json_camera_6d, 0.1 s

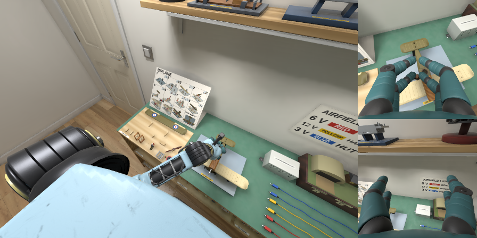R 469 17 164, 36 -52 78, 92 34 -20, 112, tips 19 -66 131, 19 66 131, -19 66 131, -19 -66 131. L 186 137 602, 56 8 82, 61 63 -48, 4, tips 19 10 131, 19 -10 131, -19 -11 131, -19 10 131. Base. Head 33 52. Camera 728, 0 -62 -79
{"right": {"position": [0.469, 0.017, 0.164], "rotation": [0.160, -0.785, -0.598, 0.919, 0.340, -0.201], "gripper": 0.112, "thumb": [0.019, -0.066, 0.131], "index": [0.019, 0.066, 0.131], "middle": [-0.019, 0.066, 0.131], "ring": [-0.019, -0.066, 0.131]}, "left": {"position": [0.186, 0.137, 0.602], "rotation": [0.561, -0.770, -0.304, 0.608, 0.632, -0.480], "gripper": 0.004, "thumb": [0.019, 0.010, 0.131], "index": [0.019, -0.010, 0.131], "middle": [-0.019, -0.011, 0.131], "ring": [-0.019, 0.010, 0.131]}, "base": [0.000, 0.000, 0.000], "head": [0.576, 0.907]}

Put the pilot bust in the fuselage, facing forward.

{"right": {"position": [0.469, 0.017, 0.164], "rotation": [0.158, -0.785, -0.599, 0.919, 0.339, -0.201], "gripper": 0.112, "thumb": [0.019, -0.066, 0.131], "index": [0.019, 0.066, 0.131], "middle": [-0.019, 0.066, 0.131], "ring": [-0.019, -0.066, 0.131]}, "left": {"position": [0.208, 0.142, 0.600], "rotation": [0.493, -0.831, -0.255, 0.719, 0.555, -0.418], "gripper": 0.004, "thumb": [0.019, 0.010, 0.131], "index": [0.019, -0.010, 0.132], "middle": [-0.019, -0.001, 0.127], "ring": [-0.019, 0.002, 0.128]}, "base": [0.000, 0.000, 0.000], "head": [0.576, 0.907]}
